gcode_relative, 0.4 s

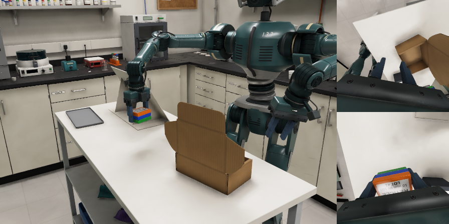R 577 -280 139, -1 0 -100, -100 -1 1, 75. L 498 288 183, 1 -34 -94, 72 -65 24, 40. Base. Camera 1353 623 555, -69 -65 -32, -68 74 -3

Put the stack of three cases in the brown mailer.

T1 G91 G1 X0.0 Y0.0 Z0.0 A0.0 B0.0 C0.0 S68.8
M100 (base) 4.4 9.8 -0.5
